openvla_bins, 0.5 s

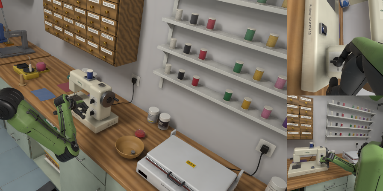R -355 124 1434, 53 70 47, -8 -51 86, 15, tips 17 26 107, 17 68 108, 6 43 74, -10 40 66. Camera 984, 13 -86 -49

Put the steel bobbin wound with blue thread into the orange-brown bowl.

77 94 194 140 82 95 40 128 128 128 128 128 128 128 128 128 128 128 128
